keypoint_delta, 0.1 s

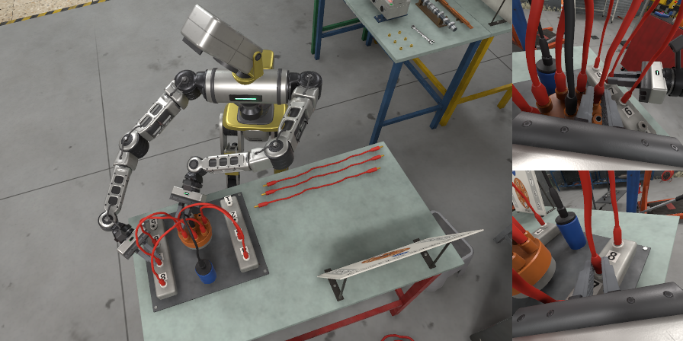R -421 1192 451, 75 41 -52, -57 0 -82, 14. L -335 1127 549, -31 42 -86, -94 0 34, 14. Base. Camera 1275, -6 83 56, 100 7 0

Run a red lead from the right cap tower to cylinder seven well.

R500499501506500508495500492 L500499500491500503509500497 B500500500
